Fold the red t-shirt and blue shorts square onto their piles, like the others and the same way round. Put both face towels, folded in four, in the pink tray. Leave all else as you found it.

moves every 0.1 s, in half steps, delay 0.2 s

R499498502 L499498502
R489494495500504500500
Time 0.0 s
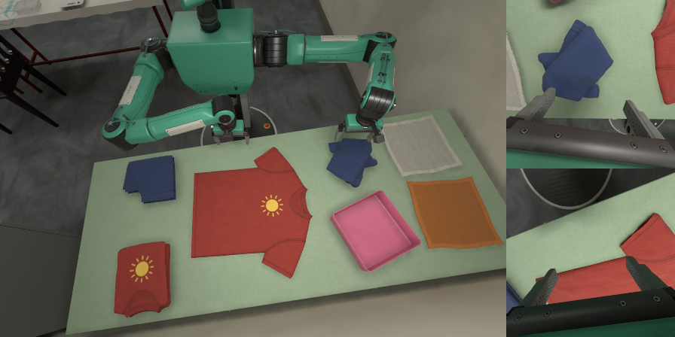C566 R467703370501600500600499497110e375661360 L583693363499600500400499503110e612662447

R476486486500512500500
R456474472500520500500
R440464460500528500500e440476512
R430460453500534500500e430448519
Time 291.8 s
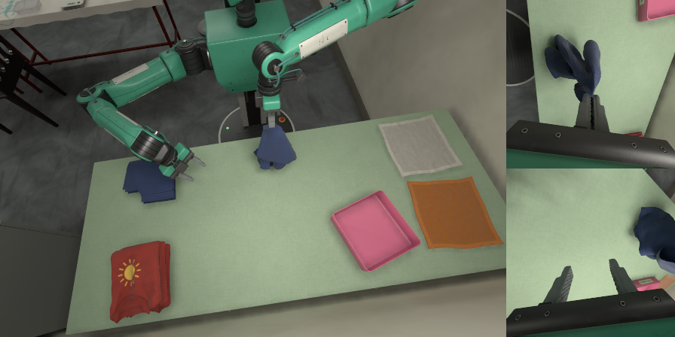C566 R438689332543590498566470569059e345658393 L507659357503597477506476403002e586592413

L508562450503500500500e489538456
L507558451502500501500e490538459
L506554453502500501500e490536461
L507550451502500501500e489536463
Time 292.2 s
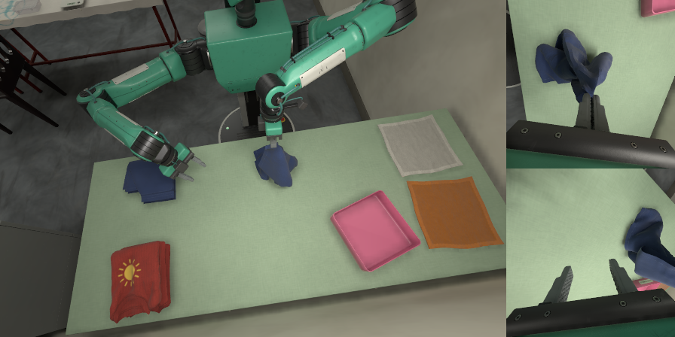C566 R438689332543590498566470569059e345658393 L508674346503598479506479402002e584599404

L508550450e488538465
L510550448e486540464
L508548447502500501500e485542462
L506546446e484542464
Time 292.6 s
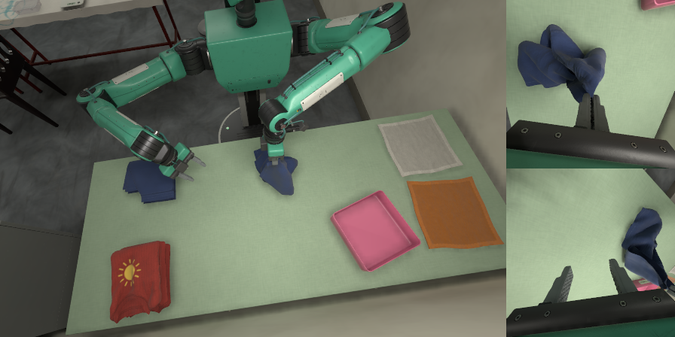C566 R438689332543590498566470569059e345658393 L510685335502598481506481402002e582607396

L509548445e482544466
L509546445500500500500
L509546445502500501500
L507546444
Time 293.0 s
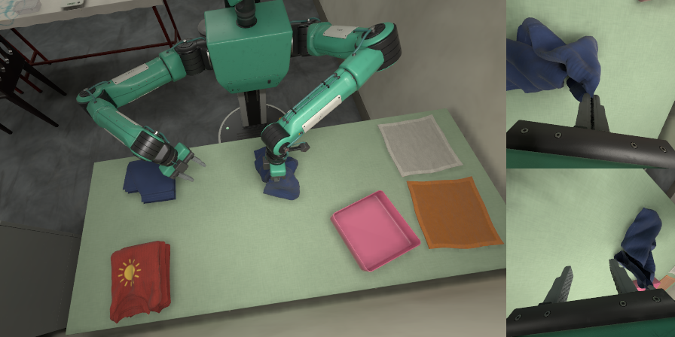C566 R438689332543590498566470569059e345658393 L511696323502598482506482402002e579615389

L507546444
L509544445
L509544445e471546472
L509544442e467548474
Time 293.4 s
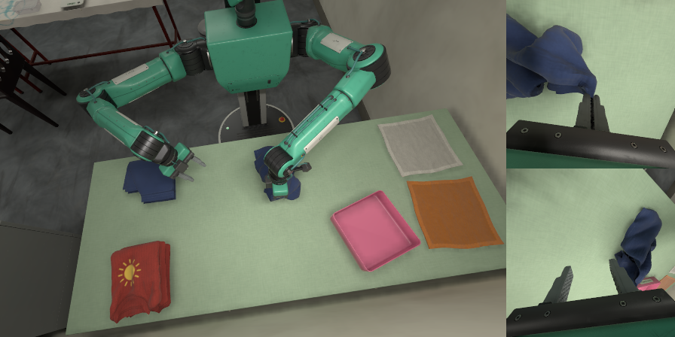C566 R438689332543590498566470569059e345658393 L513706311502599483506483402002e575625383

L509544442e465554473
L509544442e464558475
L509542442
L510542441
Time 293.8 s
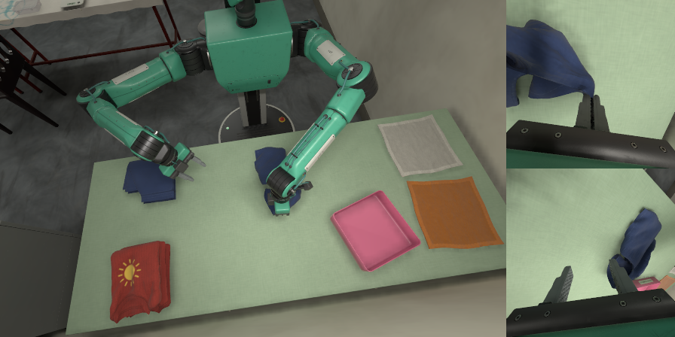C566 R438689332543590498566470569059e345658393 L515716299502599483506483402002e569635377

L509540442
L506532453
L506522467
L504510483
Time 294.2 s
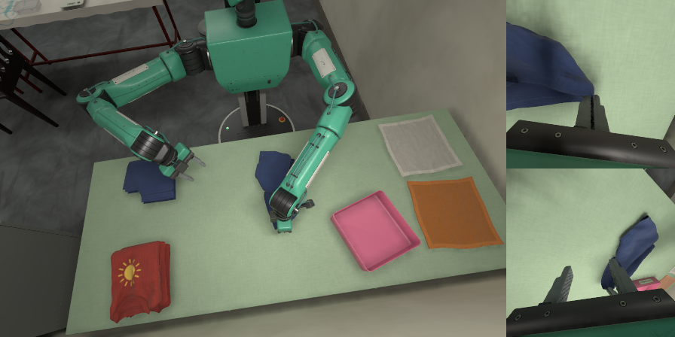C566 R438689332543590498566470569059e345658393 L516725286502599483505483402002e561647373

hold
hold
hold
hold
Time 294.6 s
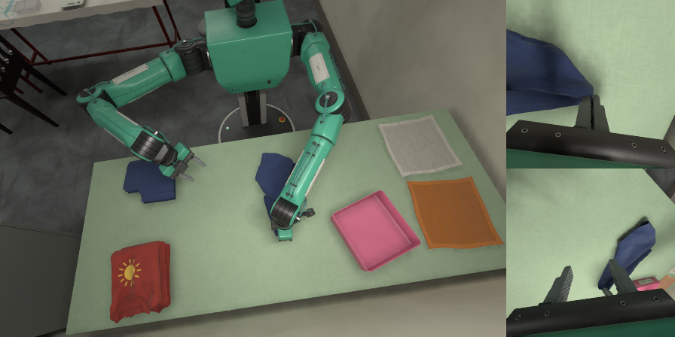C566 R438689332543590498566470569059e345658393 L517728281502598483505483402002e557653372

hold
L502496501
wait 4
L503498502500500500514
hold
hold
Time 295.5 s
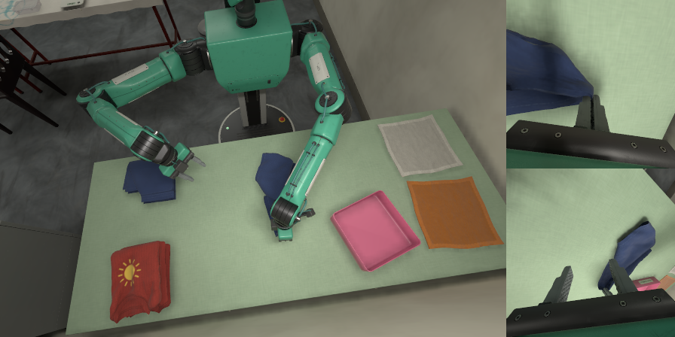C566 R438689332543590498566470569059e345658393 L517728281502598483505483402002e556653372

hold
L500498503499500502517
hold
hold
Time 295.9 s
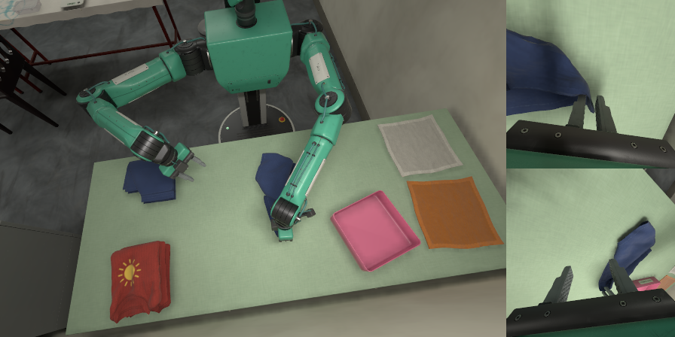C566 R438689332543590498566470569059e345658393 L517728281503598483505483402016e556653372

hold
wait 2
R502498504503506502500 L502488504
R502498504507514505500 L502478504500500500504
R504498505510524507500 L500464503
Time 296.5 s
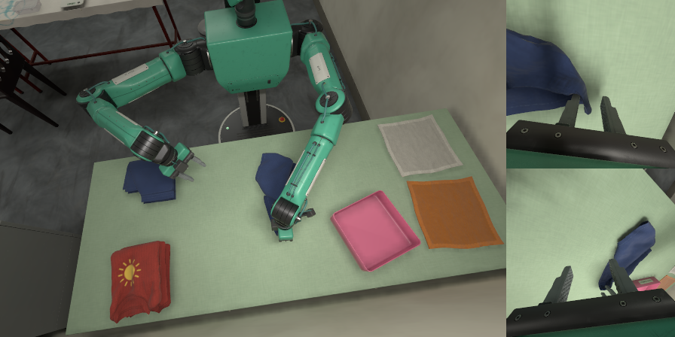C566 R438689332543590498566470569059e345658393 L517728281502598483505482402033e557653372

R507498507511530508500 L500458503
R509498509511532508500 L500454503e489478502
R510498510513534509500 L502454504501500498505
R512498511513534509500 L500454503
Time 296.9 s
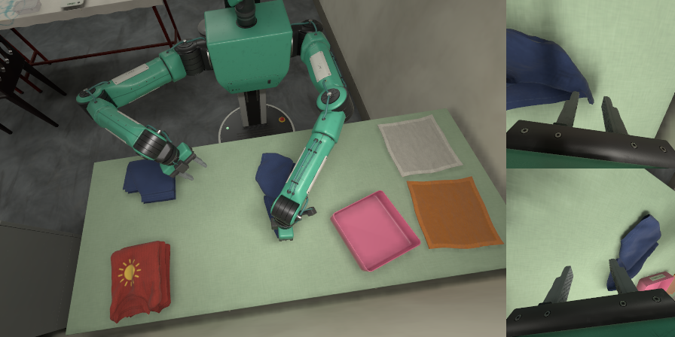C566 R438689332539592498577469556059e346657392 L517722281502598483505482402037e557650372

R515498510511534508500 L502458504
R516498511511534508500 L505460503500506500500
R517498514510534507500e514484488 L508460506500514497504
R521500515508534506500 L514460515501522496500
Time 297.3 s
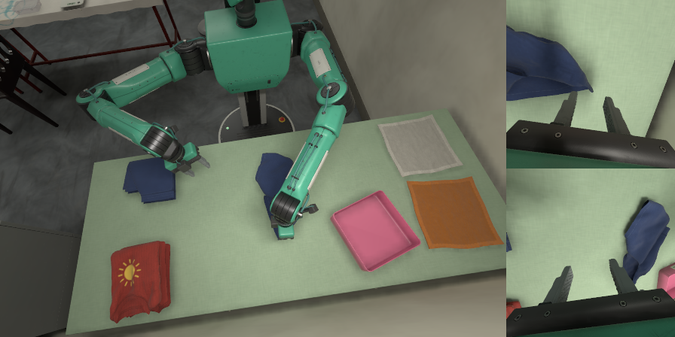C566 R441689334532595498590470532059e349655389 L517713281503599483505483402042e556645373

R525502517505536506500 L523460523501526496500
R529504518504536505500 L535458530501530496500
R532506520504536505500 L545460537501530496503e555464519
R536508522504536505500 L552460544501530496500e563460525
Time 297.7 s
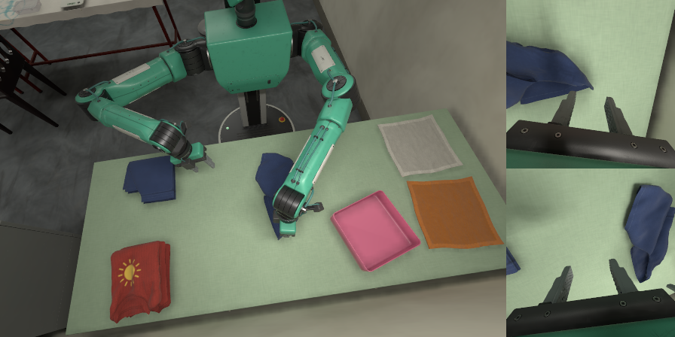C566 R444690337527596496596473506059e351652387 L519705283503599483491483402046e561640375

R537508524504538505500 L556460549501530496500
R540508526504536505500 L561462552501528496500
R540510526505536506500 L565464553501528496503
R542510527505536506500 L565466553502530494500
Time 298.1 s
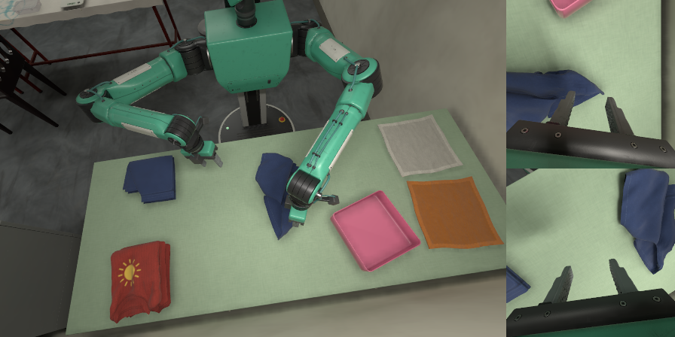C566 R451691341522597492595477480059e355649383 L529697292502598483469484406049e575631380

R542512527504536505500 L565468553502530494500e563476542
R544512528504536505500e542480471 L563472554501530496500
R542514527504538505500 L559476551501528496500
R543512525504538505500 L556480546502530494500
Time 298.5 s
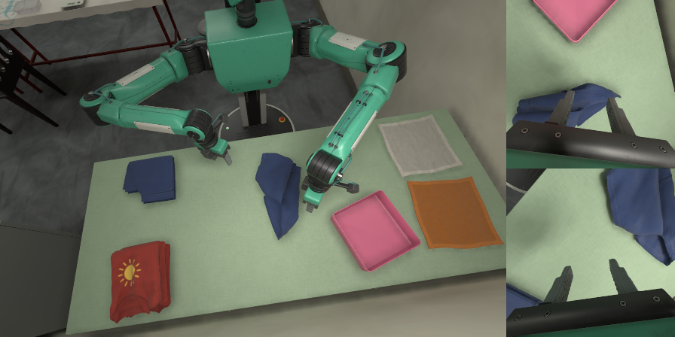C566 R460694346516598491587482455059e362647377 L543691302503598483449487415052e591625389

R542516527503536502497 L552484541503532495503
R542516527502536501497 L547486538505532496500
R542518527500538500500 L546486539507532497500
R545518527500536500500 L545488541508534499500e535506527
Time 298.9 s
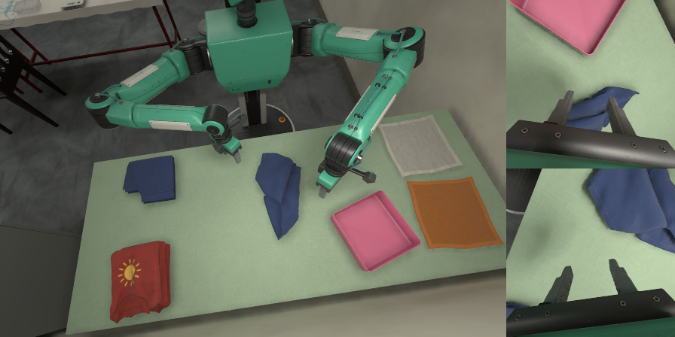C566 R469697351510599490573486433056e372643372 L554687312502599483431489428055e604623398

R545522527500536500500 L546490539508534499500e532504527
R546524525500538500500 L544490538507534497500
R547526528500538500500 L544488538507534497500
R548528529500536500500 L542490537507534497500
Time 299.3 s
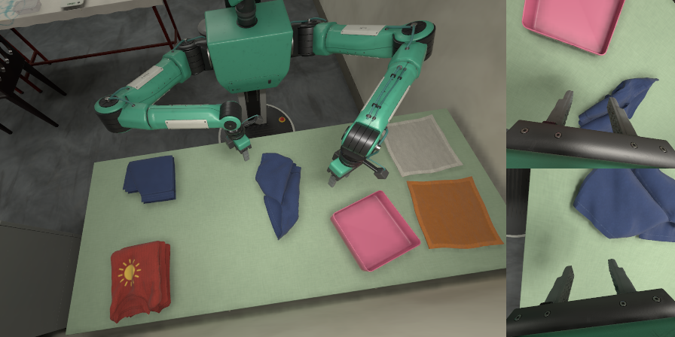C566 R478702356507599488552487416056e382642366 L564684320500599488416493447055e612624405

R548530529498536499500e567498478 L542490537507534497500
R549532527498538499500 L544492535507534497500
R551530528498538499500 L544492535507534497500
R551534531500538500500 L542494537508534496500
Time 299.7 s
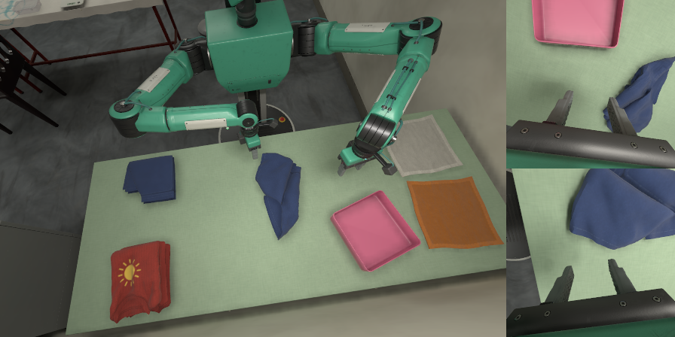C566 R489708362503599487527487405056e395641361 L573683327499600493405497469055e620626412

R550534530500536500500 L540496533507532497500e517504521
R542528524500528500500 L532496527507528497500
R529518518498520499500 L522496520504520498500
R512510511498512499500 L509496511503510500500
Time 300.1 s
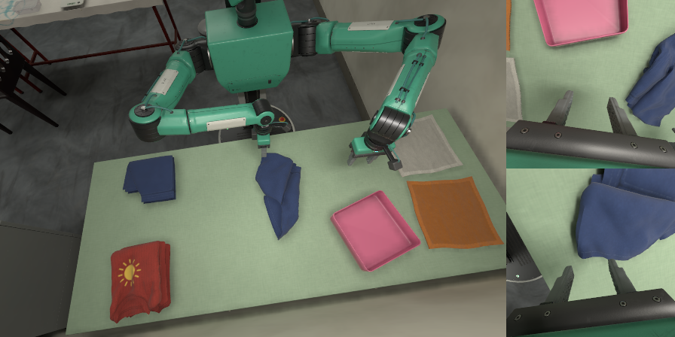C566 R500715368499599486501486401056e411643357 L582682335500600498400499493055e625628418

hold
hold
hold
R499498502
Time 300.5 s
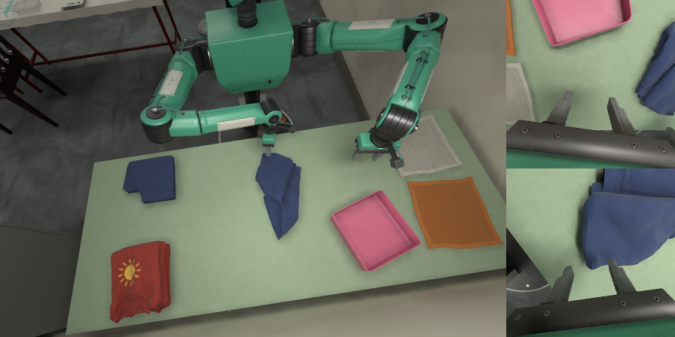C566 R504718370498599486491486401056e417644356 L586682337500600500400500503055e627629420

hold
R497498500 L496498502
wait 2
L496496502
hold
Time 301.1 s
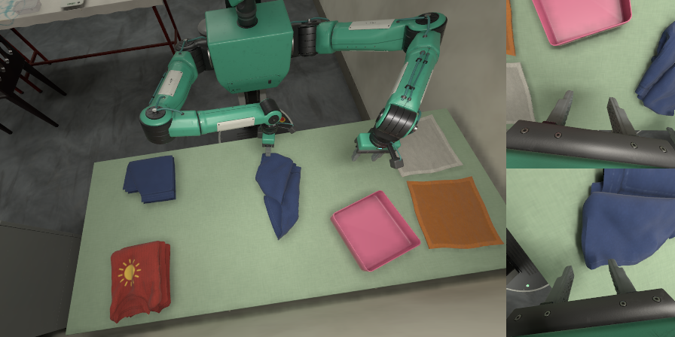C566 R504718370498599486491486401056e416644356 L585682337500600500400500502055e627628420

hold
R497510500
R497522500503500500500
R496534502
R496542499503500500500
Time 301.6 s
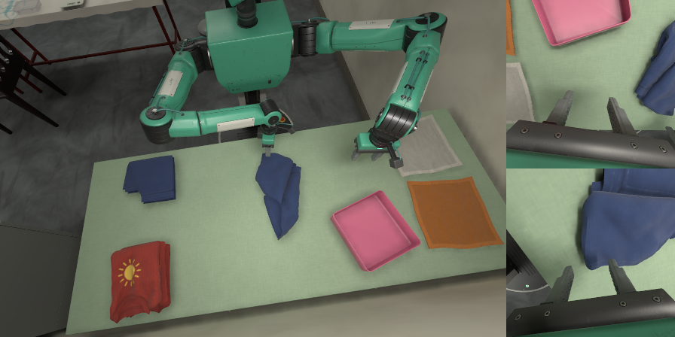C566 R504720370498599486491486401056e416645356 L585682337500600500400500502055e626628420

R497548500503500500500
R497546500504500498500
R496538502e500522497
R497526500
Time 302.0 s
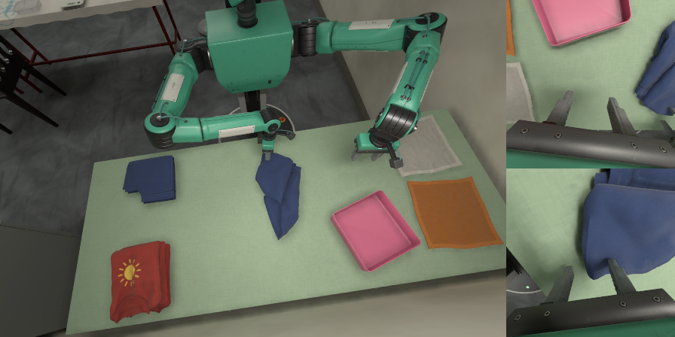C566 R503729370498599489491489401056e416650355 L585682337500600500400500502055e626628420

R499512502
hold
hold
hold
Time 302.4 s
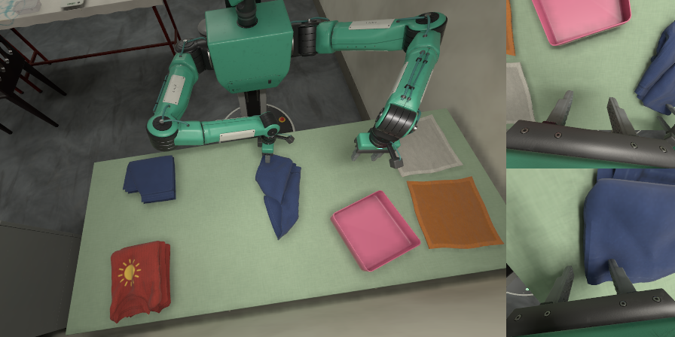C566 R503734370499599490491490401056e417654355 L585682337500600500400500502055e627628420

R497502500
R497504500
R497504500
R499504502
R499506502
R497506500
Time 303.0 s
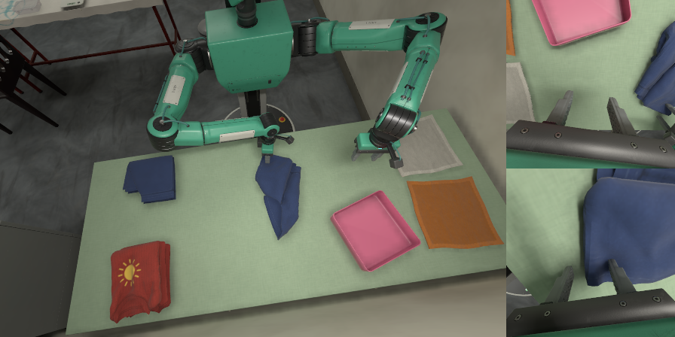C566 R503735370499599490491490401056e416654355 L585682337500600500400500502055e626628420

R497504500
R497504500
hold
R499504502500502500503
R499504502500502500503
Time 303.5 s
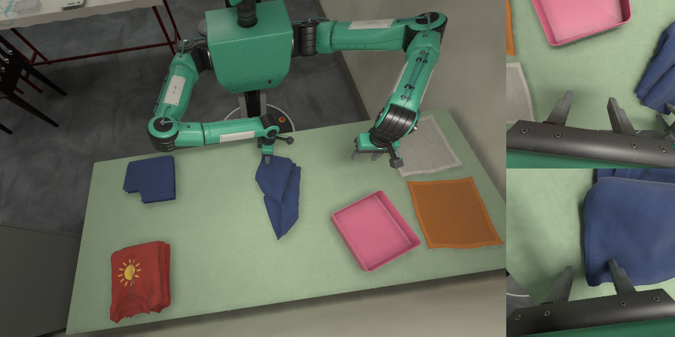C566 R503736370499599489491489401056e417655354 L585682337500600500400500502055e626628420

R499504502
hold
hold
hold
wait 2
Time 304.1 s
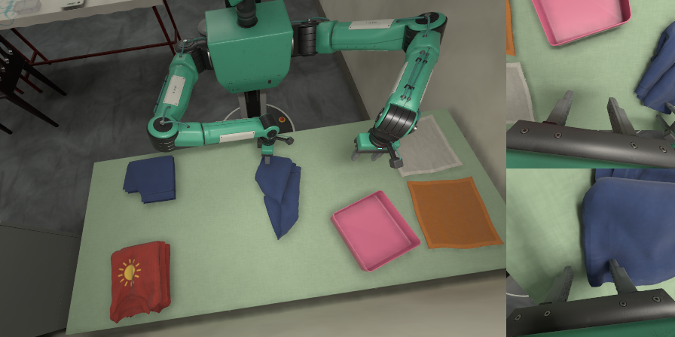C566 R503736369499599490490490401058e416655354 L585682337500600500400500502055e626628420

R499504502500500500500
R499504502500500500495
R498502499503500500500
R498502496503500500490
R498502496500500500500
R498502496497500500496
R498504496497500500500
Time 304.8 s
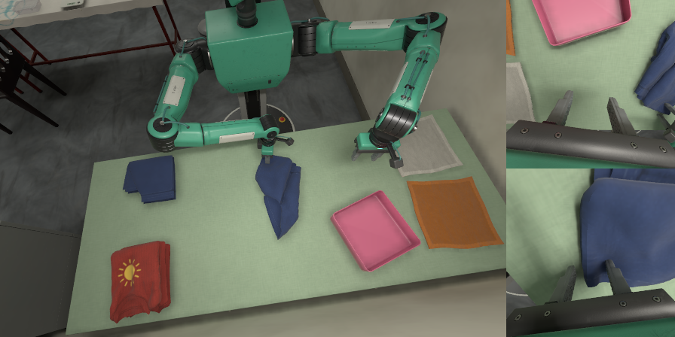C566 R503736369499600491491491401048e416655354 L585682337500600500400500502055e627628420

R499504494497500500494
R497504493496500499500
R497504493496500499495
R497504490494500501500
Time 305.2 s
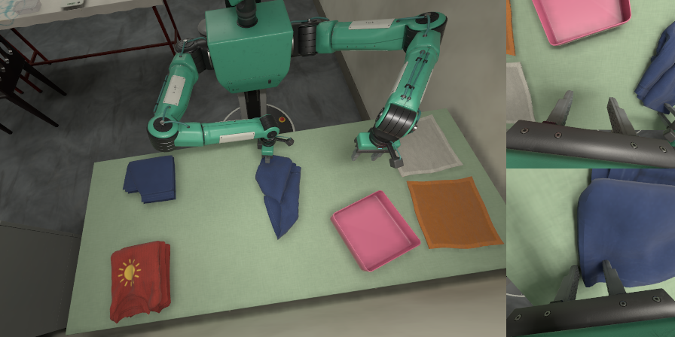C566 R503736368499599489491489401038e416655354 L585682337500600500400500502055e626628420

R497502490494500501494
R497504490492500501500
R497502493490500500495
R497504490490502500500
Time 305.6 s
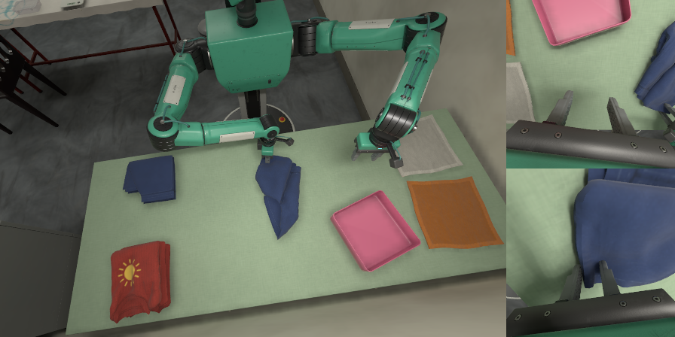C566 R503736367499599486491486401028e417655355 L585682337500600500400500502055e626628420

R497504490487502501494
R497502490484500501500
R497502493482500502495
R497504490476500503500
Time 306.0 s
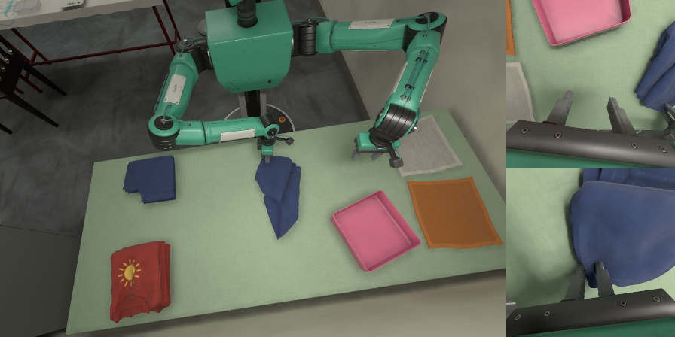C566 R503736365498598479491479403018e418653355 L585682337500600500400500502055e626628420

R497502493476500503493
R497504493484502501493
hold
hold
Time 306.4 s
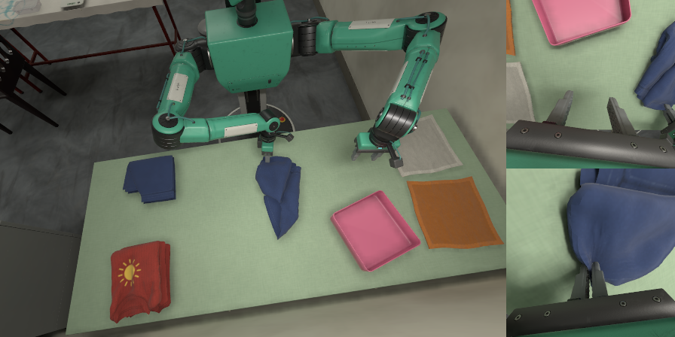C566 R503736364497594465492465407005e422651355 L585682337500600500400500502055e626628420

hold
hold
R498502499
hold
R498504499
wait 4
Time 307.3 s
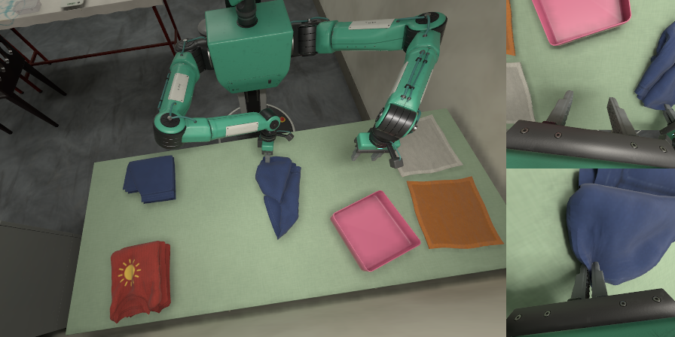C566 R503735364497593463491463408005e423651355 L585682337500600500400500502055e626628420

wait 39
R499486492500498500500
R500464483498496499500
R503438475500496497500
R502420472499494494500
R502412470499494494500
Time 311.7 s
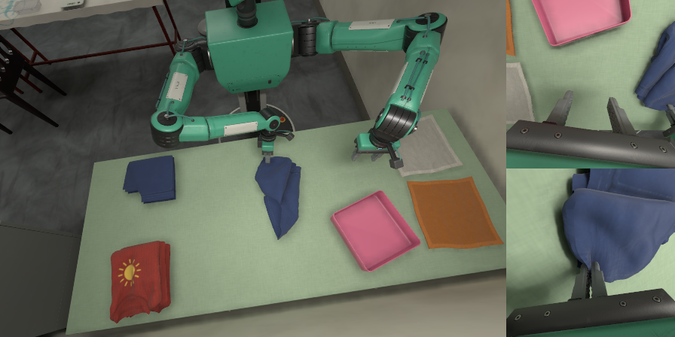C566 R503731362498593463493463407005e421649355 L585682337500600500400500502055e626628420

R500410468499494494500
R501410471501494496500e470454515
R500410473498494496500
R498410474496494499500
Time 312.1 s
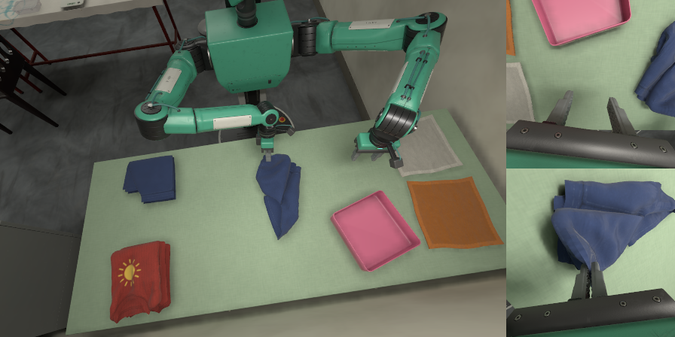C566 R503713355503593463495463407005e414640357 L585682337500600500400500502055e626628420

R496412475494496501500
R494410474494496501500
R491408474494496501500
R491408479494496501500
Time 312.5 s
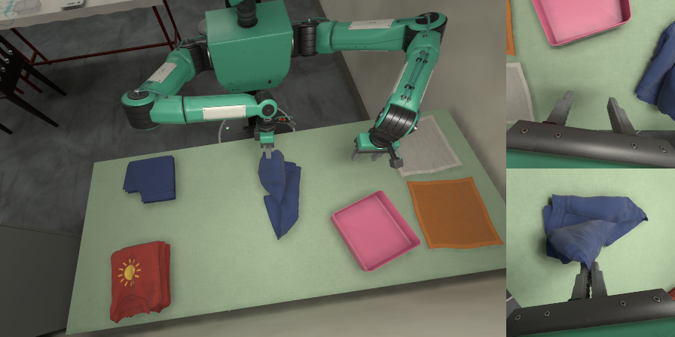C566 R503694349505592460499460408005e409631361 L585682337500600500400500502055e627628420

R489408478494496501500e486460520
R489408478493496500500
R489408478493496500500
R488408479494496501500
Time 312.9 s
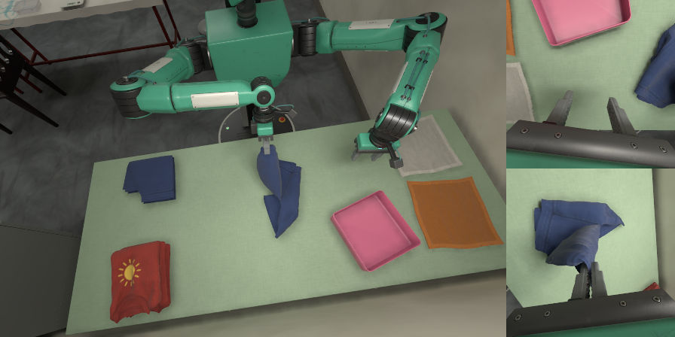C566 R502675344505590457502457410005e406623365 L585682337500600500400500502055e626628420

R488408479494496501500
R487408481493496503500
R485408480492496501500
R484406481492496501500e494468523
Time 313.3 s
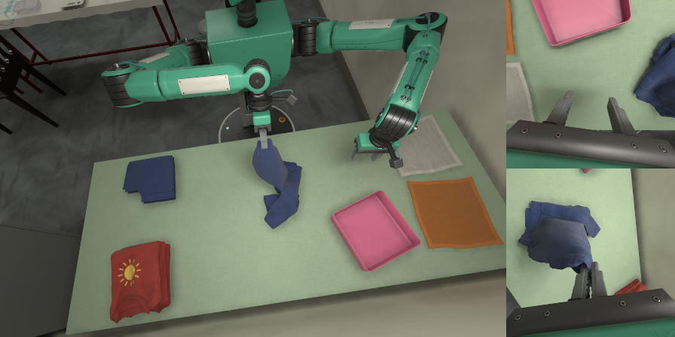C566 R499656339506588454505453412005e403616369 L585682337500600500400500502055e627628420

R481410482492496501500e494470523
R479408481492496501500e495472521
R479408481492498501500
R478408482492498501500
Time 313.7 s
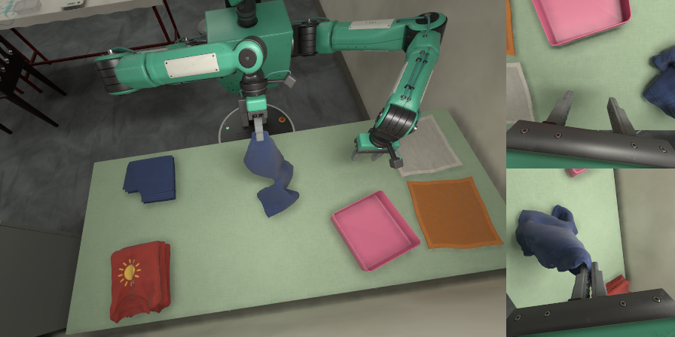C566 R496637335506586449508448415005e402609374 L585682337500600500400500502055e627628420

R479412485493496500500
R479426488493496500500
R483446493
R490470498496500499500
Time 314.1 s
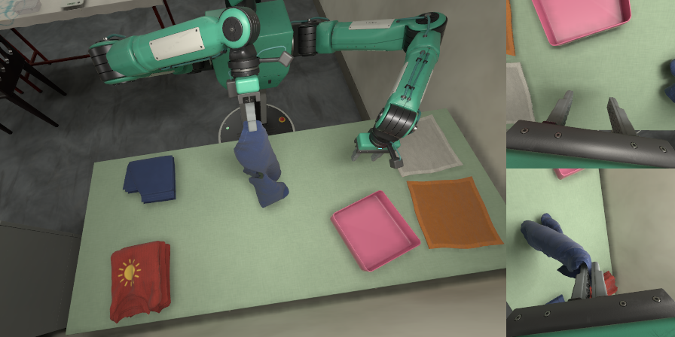C566 R492618331507583445511444418005e402603378 L585682337500600500400500502055e627628420

R496488499497500500500
hold
hold
R498498503
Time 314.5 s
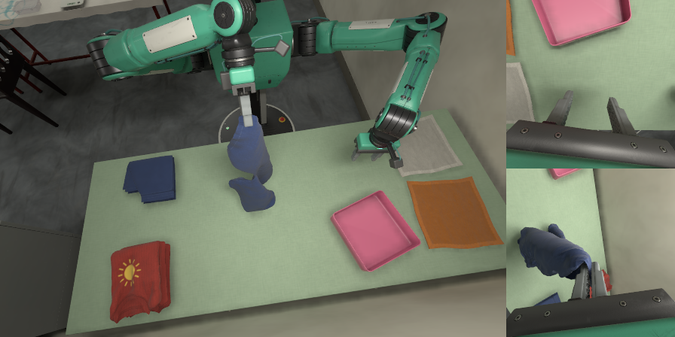C566 R491613330507582443511443419005e401601379 L585682337500600500400500502055e627628420

hold
hold
R497498505
hold
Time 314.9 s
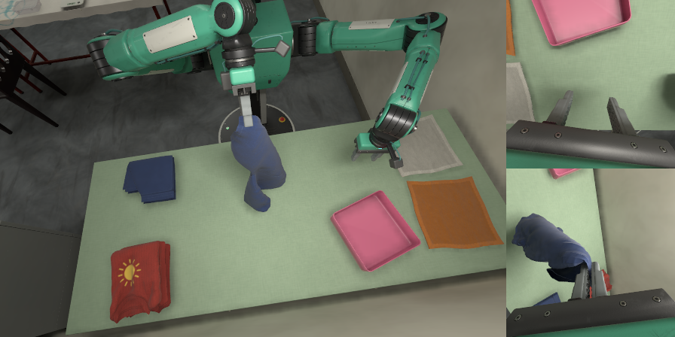C566 R491614330507582443511443419005e401601379 L585682337500600500400500502055e627628420

hold
hold
hold
hold
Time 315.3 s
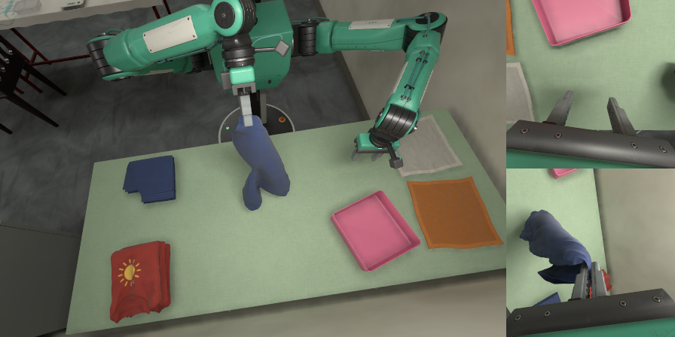C566 R491614330507582443512443419005e401601379 L585682337500600500400500502055e627628420

hold
hold
hold
hold
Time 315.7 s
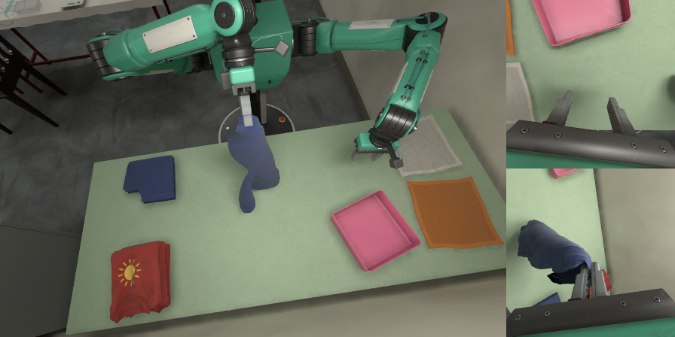C566 R491614330507582443511443419005e401601379 L585682337500600500400500502055e627628420

hold
hold
hold
hold
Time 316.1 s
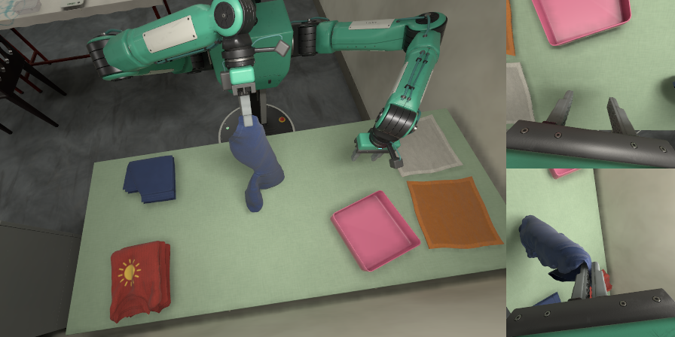C566 R491614330507582443511443419005e401601379 L585682337500600500400500502055e627628420

hold
hold
hold
hold
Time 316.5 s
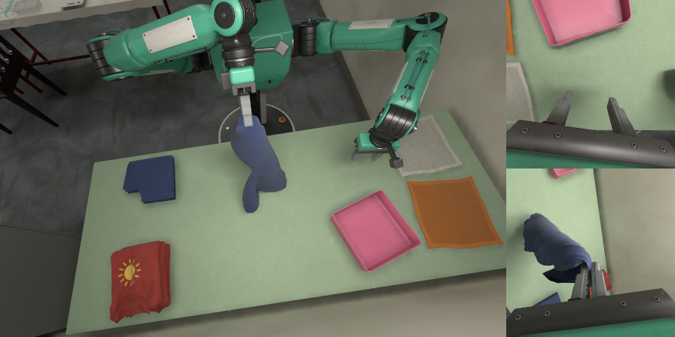C566 R491614330507582443511443419005e401601379 L585682337500600500400500502055e627628420

hold
hold
hold
hold
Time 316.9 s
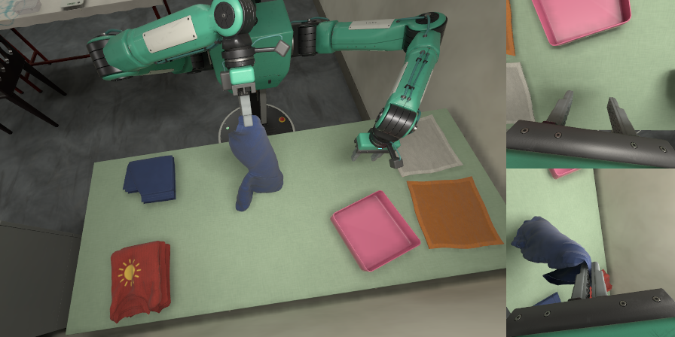C566 R491614330507582443511443419005e401601379 L585682337500600500400500502055e627628420

hold
hold
hold
hold
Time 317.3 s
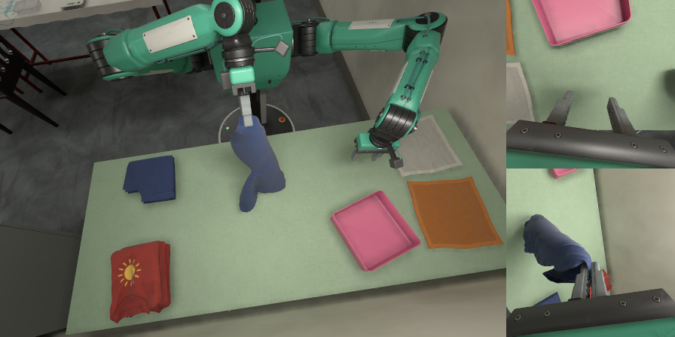C566 R491614330507582443511443419005e401601379 L585682337500600500400500502055e627628420

hold
hold
hold
hold
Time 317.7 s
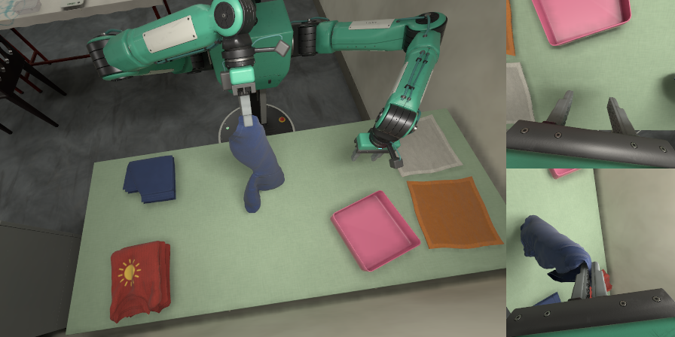C566 R491614330507582443511443419005e401601379 L585682337500600500400500502055e627628420

hold
hold
hold
hold
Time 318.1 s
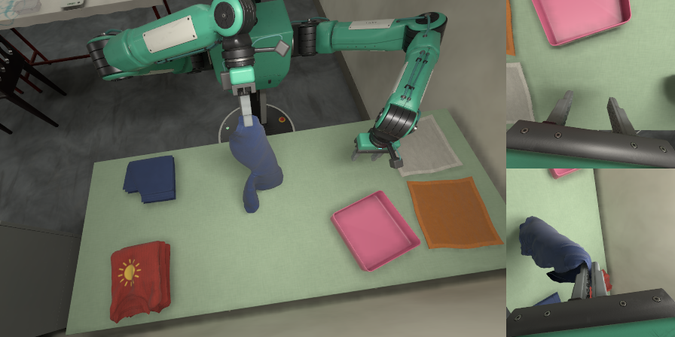C566 R491614330507582443511443419005e401601379 L585682337500600500400500502055e627628420

hold
hold
hold
hold
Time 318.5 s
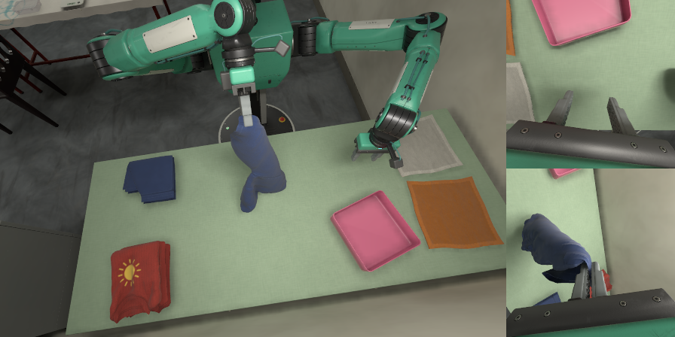C566 R491614330507582443511443419005e401601379 L585682337500600500400500502055e627628420

hold
hold
hold
hold
